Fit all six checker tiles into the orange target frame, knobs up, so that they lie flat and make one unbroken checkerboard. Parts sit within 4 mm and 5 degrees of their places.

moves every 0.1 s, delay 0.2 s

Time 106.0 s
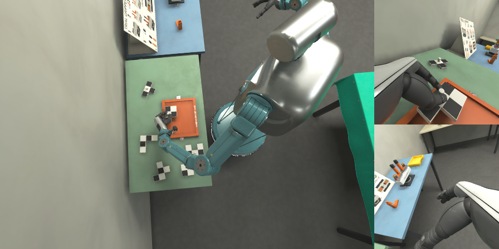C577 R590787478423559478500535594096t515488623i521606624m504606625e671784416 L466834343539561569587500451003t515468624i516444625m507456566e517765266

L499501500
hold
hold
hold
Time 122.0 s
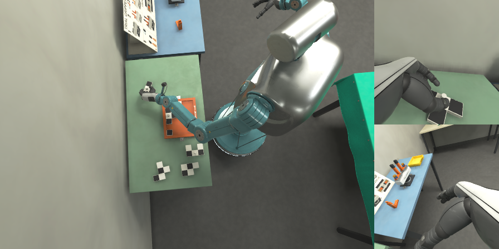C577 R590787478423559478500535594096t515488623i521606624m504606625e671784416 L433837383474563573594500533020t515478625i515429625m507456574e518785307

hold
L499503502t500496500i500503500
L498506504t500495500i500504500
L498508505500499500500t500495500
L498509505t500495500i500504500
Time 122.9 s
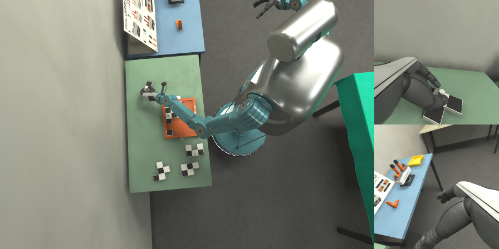C577 R590787478423559478500535594096t515488623i521606624m504606625e671784416 L432841385473563573594501534010t516471625i515434625m507456574e519786313

Li500504500
Lt500495500i500504500
Li500505500
Lt500497499i500502499
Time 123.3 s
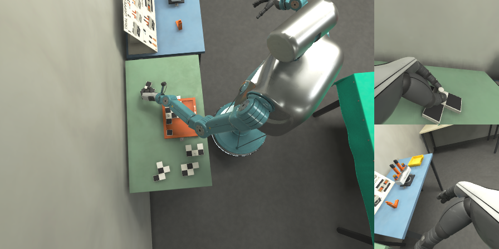C577 R590787478423559478500535594096t515488623i521606624m504606625e671784416 L432842385474563573594500534003t515466625i515439625m507456574e518785314

Lt501493498i501506498m500500498
Lt501489496i502509496m500500497
Lm500500497
Lt501489497i502511497m500500497
L500499500t501491497i501510497m500500497
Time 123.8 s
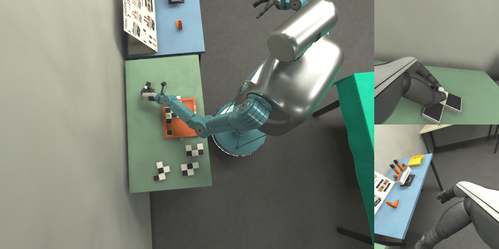C577 R590787478423559478500535594096t515488623i521606624m504606625e671784416 L432842385474563573594500534001t515464625i516440625m507456572e518785314

L500495500t501492498i501508498m500500497
L500488500t501493498i501507498m500500497
L501477499t501494498i501506498m500500497
L504470496500499500500m500500497
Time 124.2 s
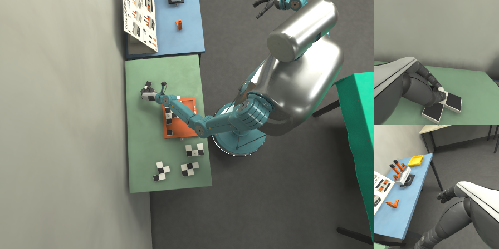C577 R590787478423559478500535594096t515488623i521606624m504606625e671784416 L432841385474563573594500534000t515464624i516440625m507456569e518785313

L515474489500497500500
L526483481499495500500t500494499i500505499e517505468
L536492472499493500500e526508465
L542497467500492500500t501495499m500500501e534509465
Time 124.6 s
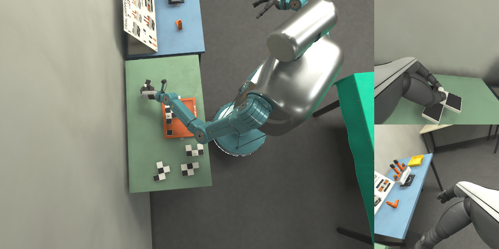C577 R590787478423559478500535594096t515488623i521606624m504606625e671784416 L435831383472563572593500536001t515464624i516440625m507456565e519785304

L545500465500491500500e540508467
L545500465500491500500e541505470
L545500465499491500500e542502472
L545500465499491500500m499500501e542499474
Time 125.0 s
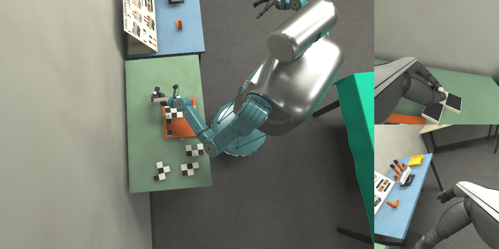C577 R590787478423559478500535594096t515488623i521606624m504606625e671784416 L451828370465564568589500546001t515464625i515440626m507456566e532788290

L545500465499491500500e543496476
L545501465500490500500e544493478
L545501465500490500500e545490479
L544501466499491500500e544488481
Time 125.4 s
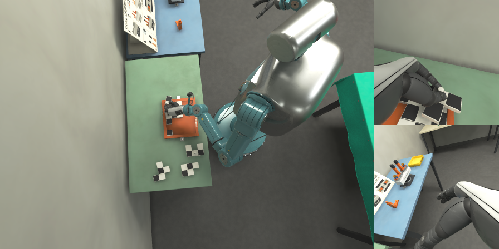C577 R590787478423559478500535594096t515488623i521606624m504606625e671784416 L470828355457565562582500557001t515464625i515440626m506456566e549788278

L539503470499492500500e539487485
L532506475500493500500e531488489
L520512485500496500500e520494496
L509517493e509500502
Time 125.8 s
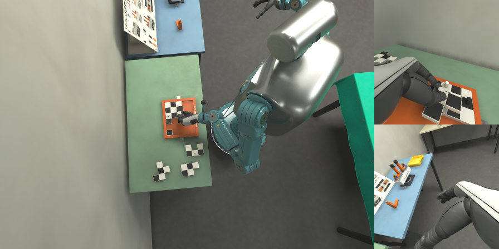C577 R590787478423559478500535594096t515488623i521606624m504606625e671784416 L488828340449566555574500567001t515464625i516440626m506456566e567783270

L503514498
L501509499500499499500
L500504500
hold
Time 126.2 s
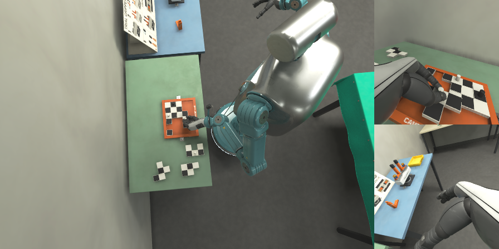C577 R590787478423559478500535594096t515488623i521606624m504606625e671784416 L493834336447566554572500570001t515464625i515440626m506456566e572782269

hold
L500500500
L500501501
L501502501500501501500
L501503501
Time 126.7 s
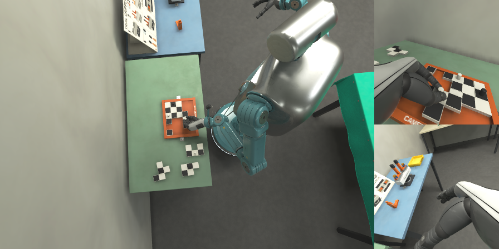C577 R590787478423559478500535594096t515488623i521606624m504606625e671784416 L493835336447566553571500571001t515464625i515440626m506456566e572782270

L502503501
L501503501
L500504500500501500500
L500505500
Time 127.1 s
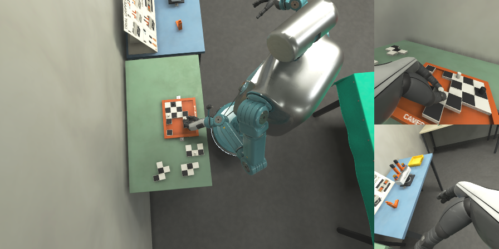C577 R590787478423559478500535594096t515488623i521606624m504606625e671784416 L494836336447566554572500570001t515464625i515440626m506456566e573782270

L500505500
L500505500
L500504500
L500503500
